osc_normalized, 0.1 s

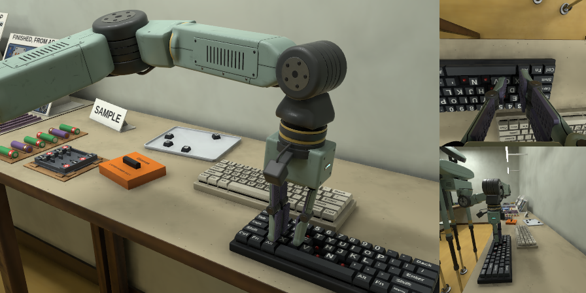R 643 -309 54, -2 7 -100, -27 96 7, 21. Base. Camera 190 -694 436, 59 71 -39, 77 -64 -1

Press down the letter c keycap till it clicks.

[-0.003, 0.004, -0.025, 0.005, 0.000, 0.000, 0.64, 0.000, 0.000, 0.000]
